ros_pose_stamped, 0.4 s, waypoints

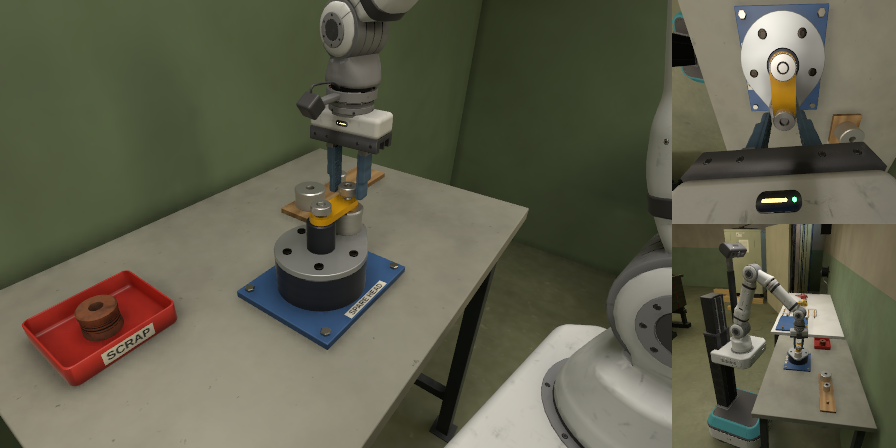R 486 0 156, 1 -1 -100, 96 27 1, 36. Base. Camera 73 395 432, 64 -57 -52, -66 -75 2
pose: {position: {x: 0.4858, y: 0.0002, z: 0.1561}, orientation: {x: 0.603, y: 0.798, z: 0.000, w: 0.006}}
gripper: {position: 0.0363}
base: {forward: 0.0000, left: 0.0000, turn_left: 0.000}

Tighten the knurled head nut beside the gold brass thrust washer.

pose: {position: {x: 0.4863, y: 0.0004, z: 0.1568}, orientation: {x: 0.213, y: 0.977, z: -0.003, w: 0.006}}
gripper: {position: 0.0253}
base: {forward: 0.0003, left: 0.0000, turn_left: 0.000}
